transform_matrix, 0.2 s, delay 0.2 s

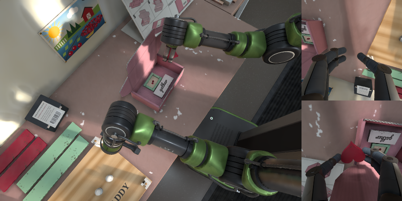R 514 -115 110, 7 1 -100, -14 99 0, 51, tips 0 -34 145, 12 33 147, -12 37 147. L 519 293 139, 12 -22 -97, 9 97 -21, 26, tips 0 22 146, 12 -21 146, -12 -21 147. Base. Camera 358 321 826, 18 -27 -95, -89 -46 -3
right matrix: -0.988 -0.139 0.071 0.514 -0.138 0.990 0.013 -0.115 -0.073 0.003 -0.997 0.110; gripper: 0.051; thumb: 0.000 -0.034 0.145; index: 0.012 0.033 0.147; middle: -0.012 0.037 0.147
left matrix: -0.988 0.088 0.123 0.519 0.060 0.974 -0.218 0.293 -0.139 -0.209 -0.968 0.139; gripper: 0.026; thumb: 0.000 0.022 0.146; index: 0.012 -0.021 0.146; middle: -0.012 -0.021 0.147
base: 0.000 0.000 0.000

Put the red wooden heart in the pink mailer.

right matrix: -0.998 0.015 0.058 0.501 0.016 1.000 0.010 -0.005 -0.057 0.011 -0.998 0.064; gripper: 0.036; thumb: 0.000 -0.019 0.141; index: 0.012 0.021 0.145; middle: -0.012 0.023 0.145
left matrix: -0.989 0.088 0.122 0.519 0.060 0.974 -0.219 0.293 -0.139 -0.209 -0.968 0.139; thumb: 0.000 0.022 0.145
